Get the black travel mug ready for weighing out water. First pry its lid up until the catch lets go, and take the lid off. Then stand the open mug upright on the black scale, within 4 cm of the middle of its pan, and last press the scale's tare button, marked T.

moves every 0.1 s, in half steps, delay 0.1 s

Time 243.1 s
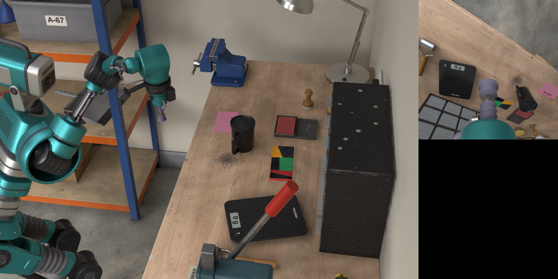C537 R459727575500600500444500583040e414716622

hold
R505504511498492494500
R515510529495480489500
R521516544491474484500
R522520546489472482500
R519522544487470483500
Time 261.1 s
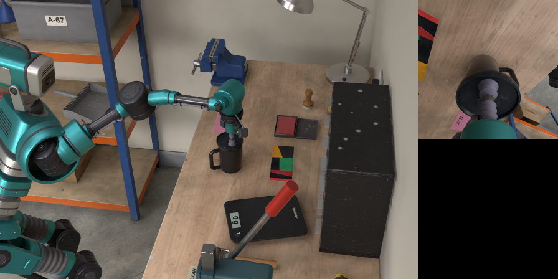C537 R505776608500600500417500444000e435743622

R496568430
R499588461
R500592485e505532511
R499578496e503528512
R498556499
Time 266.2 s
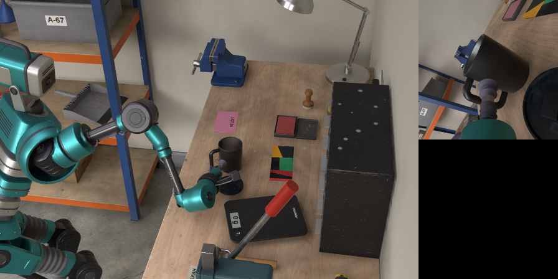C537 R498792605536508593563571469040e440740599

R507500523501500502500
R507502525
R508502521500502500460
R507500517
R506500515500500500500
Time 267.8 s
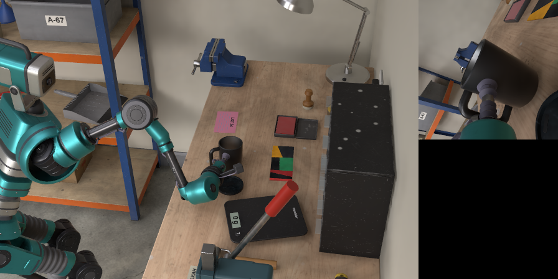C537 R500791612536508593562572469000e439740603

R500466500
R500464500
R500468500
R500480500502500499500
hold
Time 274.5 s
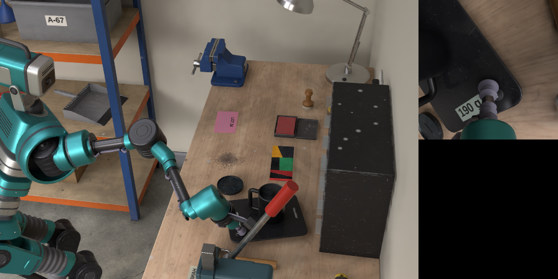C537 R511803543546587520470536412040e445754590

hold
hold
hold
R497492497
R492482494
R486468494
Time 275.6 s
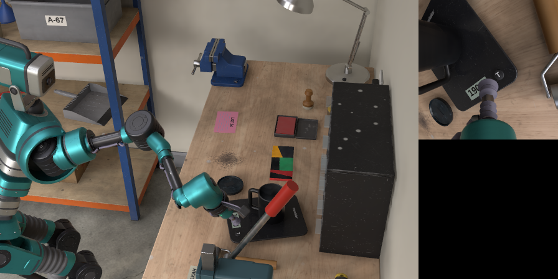C537 R506789541546587519470535411040e443747592

R495478497
hold
R500500500
hold
hold
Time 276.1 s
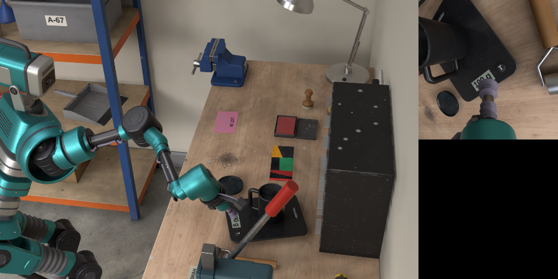C537 R504783540546587519470535411040e442744591

hold
hold
hold
hold
hold
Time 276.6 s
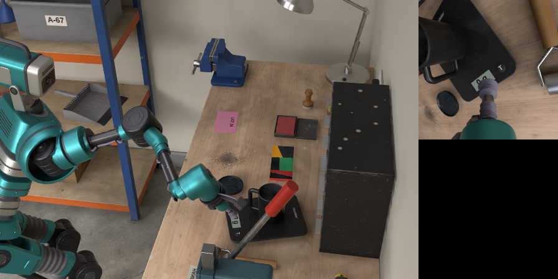C537 R504783540546587519470535411040e442744591

hold
hold
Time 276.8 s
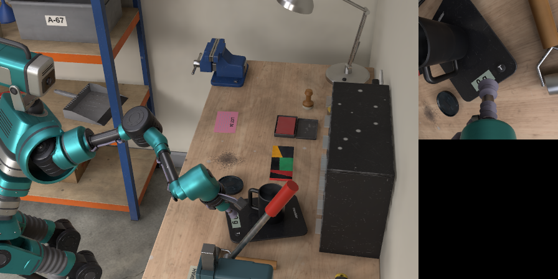C537 R504783540546587519470535411040e442744591

hold
hold
hold
hold
hold
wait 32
done
